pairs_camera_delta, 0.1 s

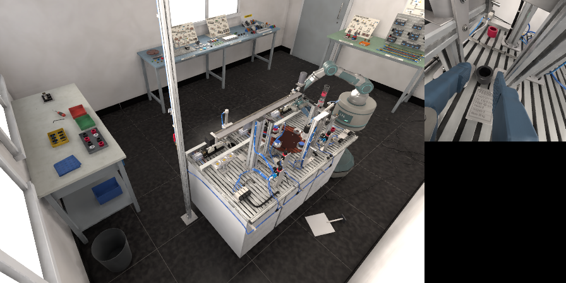R 944 -247 2301, 53 84 -8, -75 43 -50, 46. Base. Camera 2240, 0 -73 -68

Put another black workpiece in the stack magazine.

position x=+9 y=+14 z=-2 rotation rx=-0.5 ry=+0.4 rz=+0.3 | base forward=+0 left=+0 turn_left=+0.0
